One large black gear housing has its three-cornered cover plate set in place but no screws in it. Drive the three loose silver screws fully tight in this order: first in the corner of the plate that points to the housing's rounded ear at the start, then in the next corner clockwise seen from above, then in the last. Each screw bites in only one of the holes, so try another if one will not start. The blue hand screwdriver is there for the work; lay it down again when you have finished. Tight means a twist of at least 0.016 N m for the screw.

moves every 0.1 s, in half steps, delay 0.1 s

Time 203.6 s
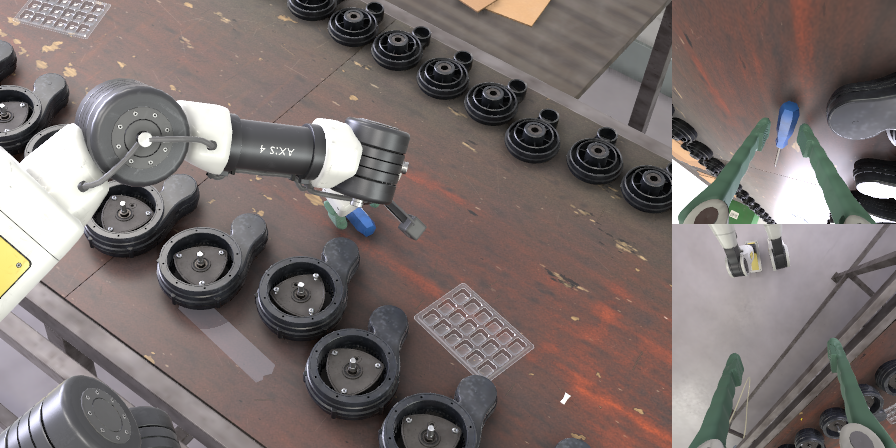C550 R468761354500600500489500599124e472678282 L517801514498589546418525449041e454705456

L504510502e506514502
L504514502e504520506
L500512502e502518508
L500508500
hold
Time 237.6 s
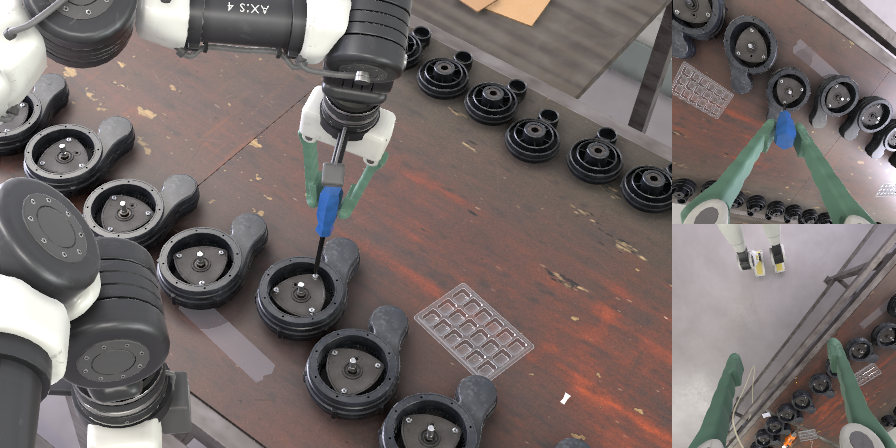C550 R468708354500600500489500599124e462626282 L508758478491599507407489536023e447664457

hold
Le500490498
L500502500
L500504500
L498510500e500496498
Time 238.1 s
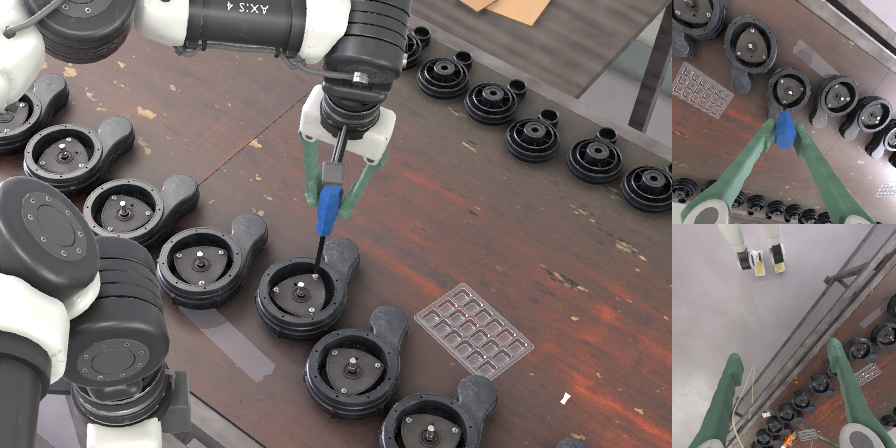C550 R468708354500600500489500599124e462626282 L508758478491599507407489536023e447663456

hold
hold
hold
hold
L500506502500510500500
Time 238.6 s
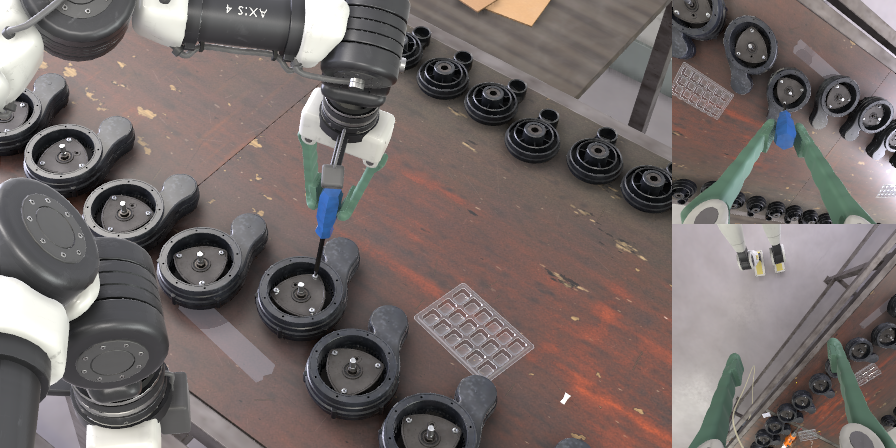C550 R468708354500600500489500599124e462626282 L508758478491599507407489536023e447662456

L500510502498524502500
L500510500494556504500
L500510500492588506500
L500510500490604507500
L500510500490610509500
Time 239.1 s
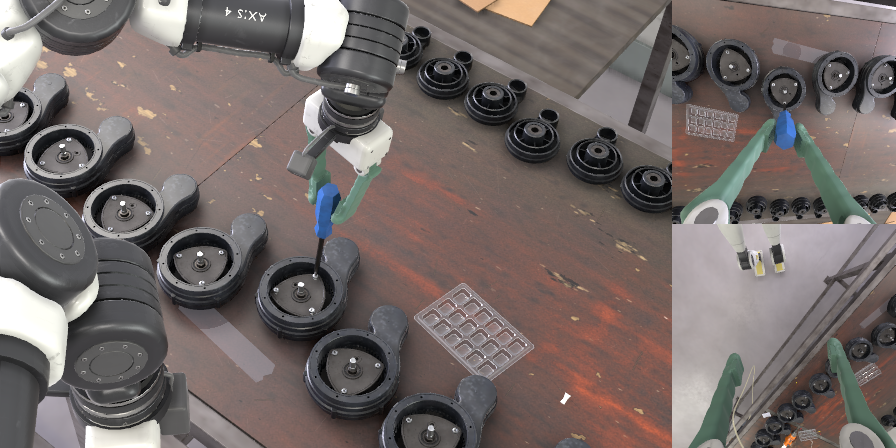C550 R468708354500600500489500599124e462626282 L508759477491599507445489583023e447659455

L500510500490606509500
L498510500490600507500e500496498
L498510502490598507500e498504504
L498510502490598507500e500504502
L498510502492596506500e498500502
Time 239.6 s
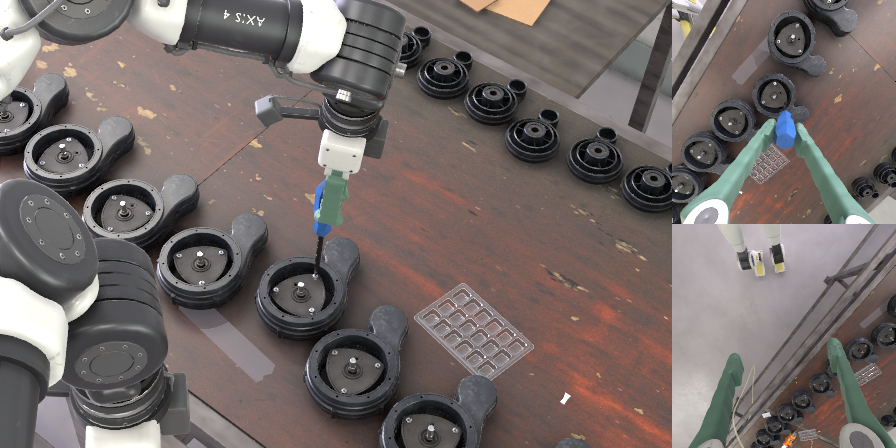C550 R468708354500600500489500599124e462626282 L508759477491599507529496596023e447657453

L498510500492596506500e496500504
L498510502492598506500e496498504
L498510502490598507500e496498504
L498510502490596507500e498500502
L496510502492596506500e496500504
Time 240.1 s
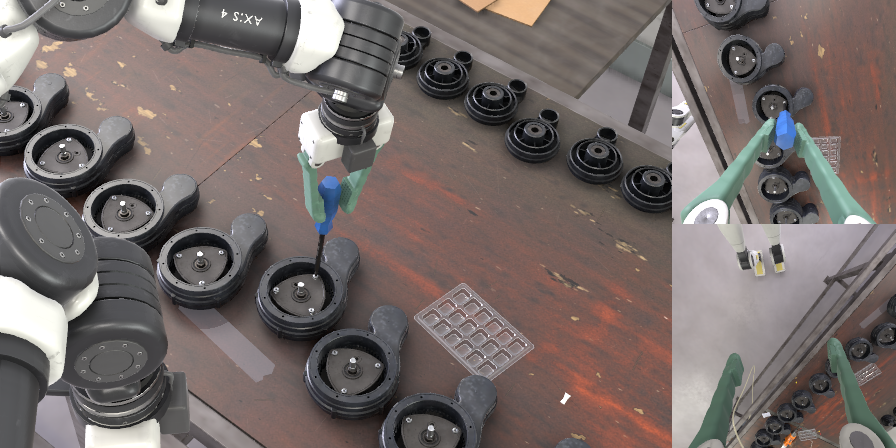C550 R468708354500600500489500599124e462626282 L507759477491599507596507527023e447655453

L496510504490598507500e496500504
L498510504490598507500e496500504
L498510504490596507500e500504502
L498512504492594506500e500502502
L498512504492592506500e498502504
